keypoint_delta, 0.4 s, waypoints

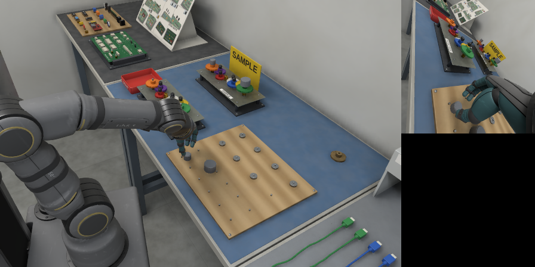R -31 627 694, 0 100 1, 41 -1 91, 28, tips 12 19 105, 20 59 106, 5 60 106. Base. Camera 669, 1 64 77, 100 -1 0

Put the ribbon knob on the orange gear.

R500510500502500504498500496t501502500i500499500m500499500 B500500500
